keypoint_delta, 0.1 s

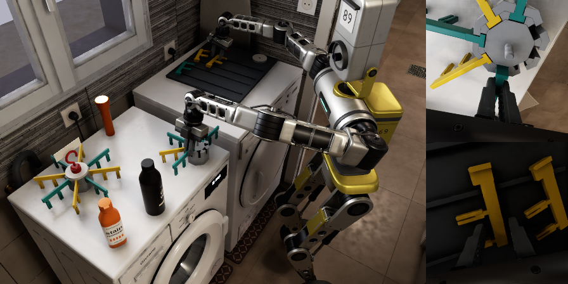R 21 936 1629, -19 97 11, -84 -22 50, 34. L -85 915 914, -15 97 -21, 83 0 -56, 7. Base. Camera 1915, 0 69 73, 100 0 0

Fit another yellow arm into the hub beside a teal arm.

R499505501500500500500500500 L500505500495500504506500496 B500500500
